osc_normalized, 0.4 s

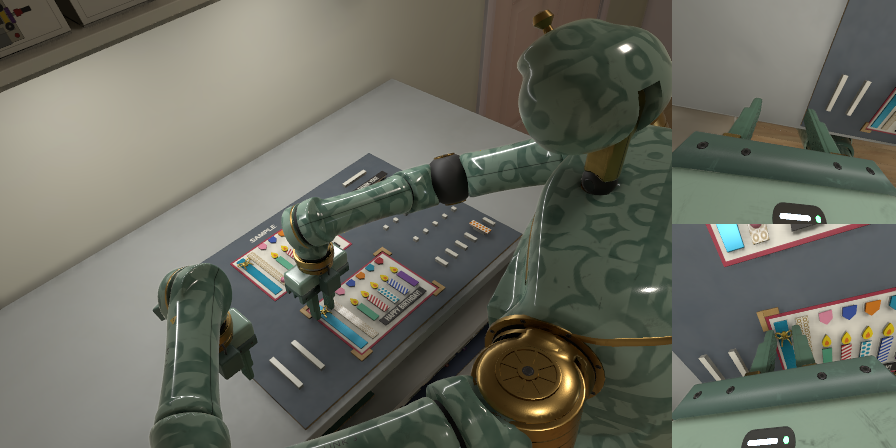R 492 19 24, 0 0 -100, -27 -96 0, 23. L 493 270 109, 0 0 -100, -26 -96 0, 60. Base. Camera 35 591 893, 43 -60 -67, -85 -51 -8

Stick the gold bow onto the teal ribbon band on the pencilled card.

[0.002, -0.002, 0.011, 0.000, 0.000, 0.000, 0.36, 0.000, 0.000, 0.000, 0.000, 0.000, 0.000, -0.09, 0.000, 0.000, 0.000]
